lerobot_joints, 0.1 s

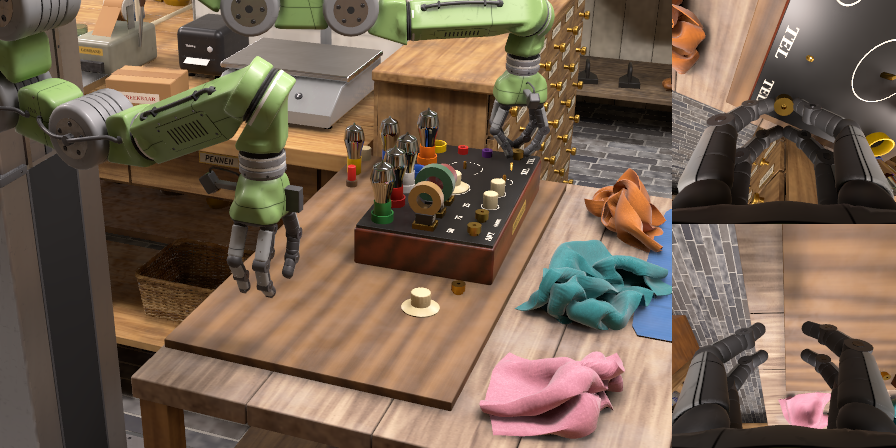R joints 11 -23 93 46 113 156 12, 472 -269 151, 0 0 -100, 0 100 0, 40, tips 18 -28 146, 18 28 146, -18 28 146, -18 -28 146. L joints 22 53 24 16 34 -114 43, 646 438 104, -3 6 -100, -89 -46 0, 16, tips 19 16 146, 18 -17 146, -18 -6 146, -18 6 146. Torso joints 744. Base. Camera 1027 -1399 821, -34 84 -43, 93 37 0
{"right_j1.pos": 10.5, "right_j2.pos": -22.7, "right_j3.pos": 93.1, "right_j4.pos": 45.5, "right_j5.pos": 112.9, "right_j6.pos": 156.1, "right_j7.pos": 12.4, "right_grip.pos": 32, "right_thumb_x.pos": 18.4, "right_thumb_y.pos": -27.9, "right_thumb_z.pos": 146.2, "right_index_x.pos": 18.4, "right_index_y.pos": 27.9, "right_index_z.pos": 146.5, "right_middle_x.pos": -18.4, "right_middle_y.pos": 28.2, "right_middle_z.pos": 146.3, "right_ring_x.pos": -18.4, "right_ring_y.pos": -28.2, "right_ring_z.pos": 146.4, "left_j1.pos": 21.5, "left_j2.pos": 53.1, "left_j3.pos": 23.8, "left_j4.pos": 16.2, "left_j5.pos": 33.9, "left_j6.pos": -114.1, "left_j7.pos": 43.5, "left_grip.pos": 13, "left_thumb_x.pos": 18.8, "left_thumb_y.pos": 15.5, "left_thumb_z.pos": 146.4, "left_index_x.pos": 18.4, "left_index_y.pos": -16.7, "left_index_z.pos": 146.2, "left_middle_x.pos": -18.4, "left_middle_y.pos": -6.5, "left_middle_z.pos": 145.8, "left_ring_x.pos": -18.4, "left_ring_y.pos": 5.9, "left_ring_z.pos": 145.9, "t1.pos": 744.4, "forward.pos": 0.0, "left.pos": 0.0, "turn_left.pos": 0.0}

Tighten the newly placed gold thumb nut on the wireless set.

{"right_j1.pos": 10.5, "right_j2.pos": -22.7, "right_j3.pos": 93.1, "right_j4.pos": 45.5, "right_j5.pos": 112.9, "right_j6.pos": 156.1, "right_j7.pos": 12.4, "right_grip.pos": 32, "right_thumb_x.pos": 18.4, "right_thumb_y.pos": -28.1, "right_thumb_z.pos": 146.3, "right_index_x.pos": 18.4, "right_index_y.pos": 28.2, "right_index_z.pos": 146.5, "right_middle_x.pos": -18.4, "right_middle_y.pos": 28.5, "right_middle_z.pos": 146.5, "right_ring_x.pos": -18.4, "right_ring_y.pos": -28.5, "right_ring_z.pos": 146.5, "left_j1.pos": 21.5, "left_j2.pos": 53.1, "left_j3.pos": 23.9, "left_j4.pos": 16.3, "left_j5.pos": 33.9, "left_j6.pos": -114.2, "left_j7.pos": 43.5, "left_grip.pos": 0, "left_thumb_x.pos": 18.8, "left_thumb_y.pos": 0.0, "left_thumb_z.pos": 139.6, "left_index_x.pos": 18.4, "left_index_y.pos": 4.8, "left_index_z.pos": 137.3, "left_middle_x.pos": -18.4, "left_middle_y.pos": 13.0, "left_middle_z.pos": 135.1, "left_ring_x.pos": -18.4, "left_ring_y.pos": -13.7, "left_ring_z.pos": 135.2, "t1.pos": 744.5, "forward.pos": -0.1, "left.pos": 0.0, "turn_left.pos": 0.0}
